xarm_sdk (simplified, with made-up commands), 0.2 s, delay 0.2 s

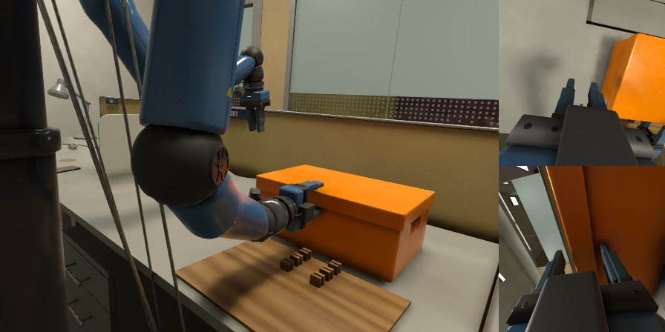R 464 -149 150, 100 0 1, 1 0 -100, 62. L 607 178 287, 18 -1 -98, -1 -100 1, 26. Base. Camera -203 -524 387, 73 65 -21, 68 -74 5
right.set_servo_cartesian([464.2, -148.6, 150.5, -89.4, 0.1, -89.8])
right.set_gripper_position(565)
left.set_servo_cartesian([606.7, 178.4, 287.4, 179.3, -10.3, -0.3])
left.set_gripper_position(235)
base.move(0.0, 0.0, 0.0)

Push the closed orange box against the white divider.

right.set_servo_cartesian([424.2, -159.0, 160.0, -92.8, -8.8, -88.1])
left.set_servo_cartesian([606.9, 178.4, 287.4, 179.3, -10.3, -0.3])
base.move(-0.1, 0.0, 0.0)
